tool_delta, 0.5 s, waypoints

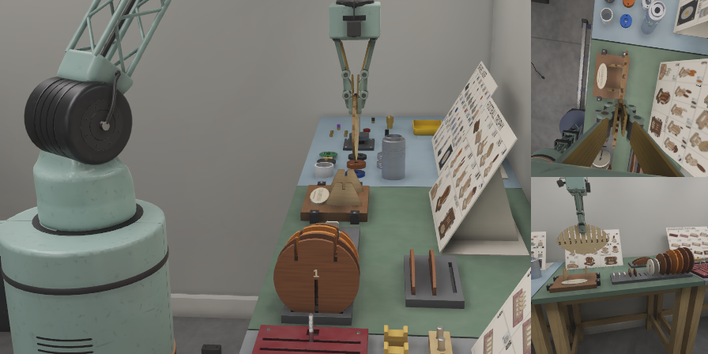R 204 431 1974, 0 100 -2, 99 0 -14, 5. Base. Camera 700, -1 29 96, 100 3 0

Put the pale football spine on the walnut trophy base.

R559469547500502500495 B500500500
